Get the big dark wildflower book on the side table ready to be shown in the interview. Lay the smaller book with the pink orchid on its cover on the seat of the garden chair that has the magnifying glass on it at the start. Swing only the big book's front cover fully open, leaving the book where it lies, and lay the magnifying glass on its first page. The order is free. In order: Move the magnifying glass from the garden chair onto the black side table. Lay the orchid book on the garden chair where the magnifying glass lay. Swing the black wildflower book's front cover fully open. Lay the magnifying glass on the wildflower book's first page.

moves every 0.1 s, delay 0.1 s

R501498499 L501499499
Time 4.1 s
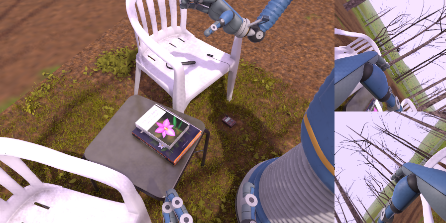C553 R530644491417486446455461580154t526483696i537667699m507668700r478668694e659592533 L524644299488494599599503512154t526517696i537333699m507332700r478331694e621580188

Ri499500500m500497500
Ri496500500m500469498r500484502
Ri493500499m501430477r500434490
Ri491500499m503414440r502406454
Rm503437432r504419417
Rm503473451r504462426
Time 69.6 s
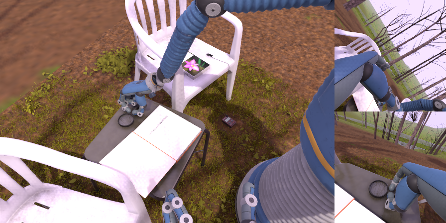C553 R451756449485596477411497545000t530557676i533590679m511570603r481567592e536596437 L524644299488494599599503512154t526517696i537333699m507332700r478331694e621580187

R504469497
R511463493499499500500e496468496
R523459486499497500500e497458496
R536461478498495501500
R547469472498493500500
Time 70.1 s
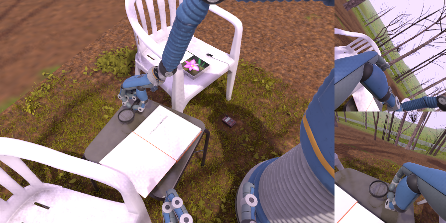C553 R455742447484596477410495544000t530557676i533590679m511572602r481569590e535579435 L524644299488494599599503512154t526517696i537333699m507332700r478331694e621580187

R553478468497492500500
R556487464497491499500e500483494
R557493463498491498500e500488491
R558498463499491498500e499495485
R557504464500491497500e499501483
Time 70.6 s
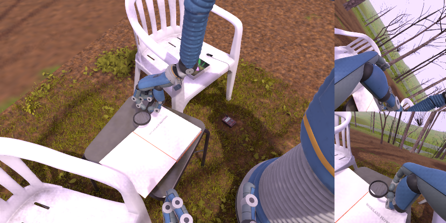C553 R478735434485595474406494534000t530557676i533590679m511572602r481569590e535569430 L524644299488494599599503512154t526517696i537333699m507332700r478331694e621580187

R552512466500492497500e498511480
R545520471500494497500
R533527479
R521530487
R510526494499499499500
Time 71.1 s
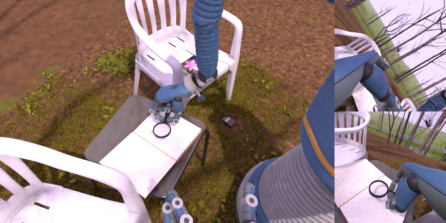C553 R497742421489596475404495526000t530557676i533590679m511572602r481569590e534577422 L524644299488494599599503512154t526517696i537333699m507332700r478331694e621580187

R504521498
R502514500
R501511500
hold
R501502500
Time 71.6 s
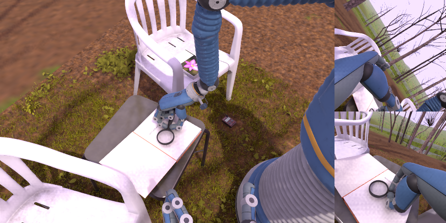C553 R499751421490596474403497525000t530556676i533590678m511572602r481569590e534584422 L524644299488494599599503512154t526517696i537333699m507332700r478331694e621580187

hold
hold
Rt501507497i501493497
R501501500t500501500i500499500
Rt500498500i500502500
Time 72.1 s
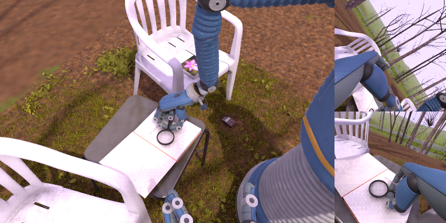C553 R499751421490596474403496525000t530556676i533590678m511572602r481569590e534584422 L524644299488494599599503512154t526517696i537333699m507332700r478331694e621580187

R501500500t500497500i500503500
R501499500t500496500i499505500
R501498500t500491501i499510500m500499504r500498504
R501497500t500485500i498518500m500498510r500497509
R501495500t499483508i496522510m500497512r500496511
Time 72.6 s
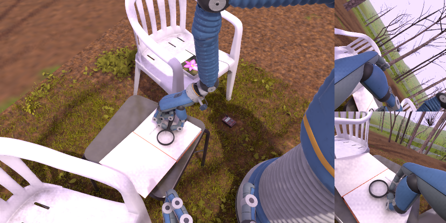C553 R499751420490596474403497525010t529549676i532598678m511571604r481568592e534584422 L524644299488494599599503512154t526517696i537333699m507332700r478331694e621580187

R501491500t498481518i494524521m500499511r500498510
R501486500t495479520i496520519m500501508r500499507
R503486500t497478515i497517512r500500505
R504487500500500500500t497479507i500510504m500501503
R506479501500500503500t500482502i500502501
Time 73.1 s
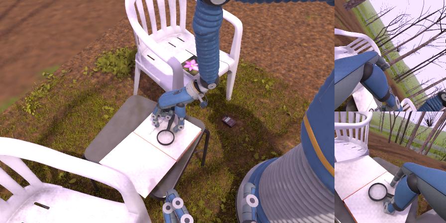C553 R498745421490596474403497525048t528526697i526630700m511570618r482564606e534578422 L524644299488494599599503512154t526517696i537333699m507332700r478331694e621580187

R507468503500500507500t497491498i500499499
R511456506500499510500t500502499
R517450510500499512500t500505500e501478505
R525447514499499513500
R529447516499500514500
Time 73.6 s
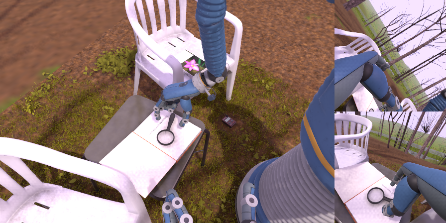C553 R502730423479595476404485525057t526517698i526630699m511570619r482565606e534569424 L524644299488494599599503512154t526517696i537333699m507332700r478331694e621580187

R533451517498500513500t500501500
R533455515498500513500
R531462513498499512500
R527468509498499511500
R522475506498499509500
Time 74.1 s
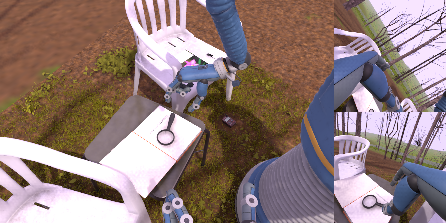C553 R514710430461589476409467525055t527519698i526630699m511570619r482565606e535568431 L524644299488494599599503512154t526517696i537333699m507332700r478331694e621580187

R517481503498500507500
R511488501
hold
hold
hold
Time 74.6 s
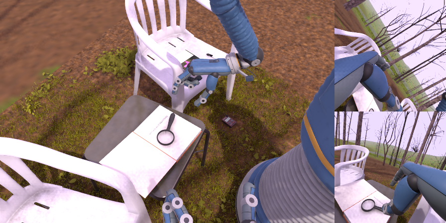C553 R519704431454585474412461525055t527519698i526630699m511570619r482565606e535570434 L524644299488494599599503512154t526517696i537333699m507332700r478331694e621580187

hold
hold
hold
hold
R501499501
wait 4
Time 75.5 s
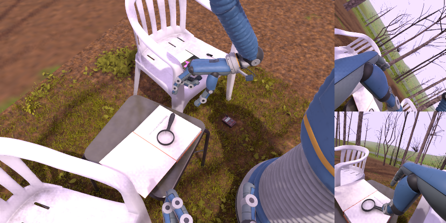C553 R519704431455585474412461525055t527519698i526630699m511570619r482565606e535570434 L524644299488494599599503512154t526517696i537333699m507332700r478331694e621580187

hold
hold
hold
hold
hold
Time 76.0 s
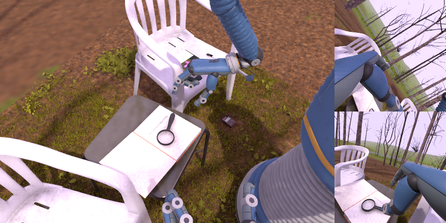C553 R519704431455585474412461525055t527519698i526630699m511570619r482565606e535570434 L524644299488494599599503512154t526517696i537333699m507332700r478331694e621580187

hold
hold
hold
hold
hold
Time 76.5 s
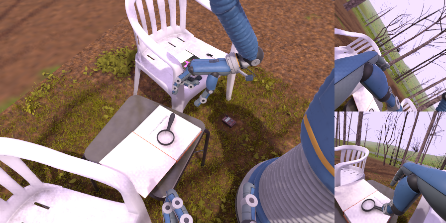C553 R519704431455585474412461525055t527519698i526630699m511570619r482565606e535570434 L524644299488494599599503512154t526517696i537333699m507332700r478331694e621580187

done
